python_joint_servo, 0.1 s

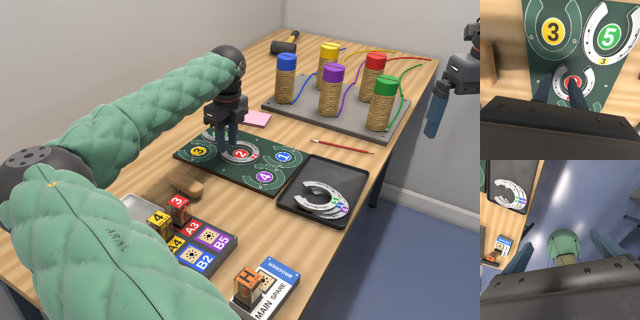R joints 96 41 -83 120 -81 97 -100, 635 -87 263, 0 0 -100, 0 -100 0, 110. L joints 80 38 -83 75 81 -88 78, 948 278 54, 0 0 -100, 66 -75 0, 33. Torso joints 612. Camera 142 364 592, 80 -12 -59, -14 -99 1
right.servo_j([1.670, 0.713, -1.445, 2.095, -1.418, 1.697, -1.746])
right.gripper.move(0.110)
left.servo_j([1.392, 0.659, -1.441, 1.304, 1.422, -1.544, 1.357])
left.gripper.move(0.033)
torso.move(0.612)

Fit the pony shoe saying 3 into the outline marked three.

right.servo_j([1.669, 0.713, -1.446, 2.094, -1.419, 1.696, -1.747])
left.servo_j([1.409, 0.612, -1.433, 1.171, 1.427, -1.552, 1.278])
